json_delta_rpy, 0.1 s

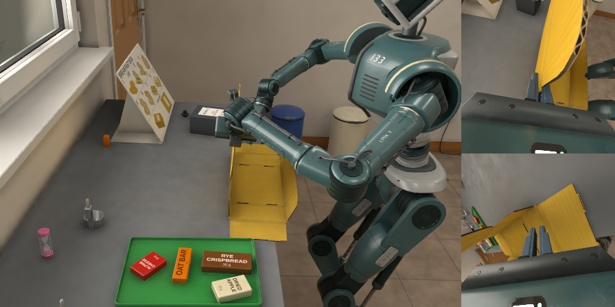R 432 -204 50, 31 54 -78, -29 -73 -62, 7. L 494 97 194, 2 -71 -70, -100 3 -6, 3. Base. Camera 532 1256 761, -2 -89 -46, -100 0 4

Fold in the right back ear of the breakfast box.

{"right": {"position": {"x": 24.5, "y": -4.3, "z": -1.9}, "rotation": {"roll": 1.9, "pitch": 0.6, "yaw": -2.0}, "grip": 0.00}, "left": {"grip": 0.00}}
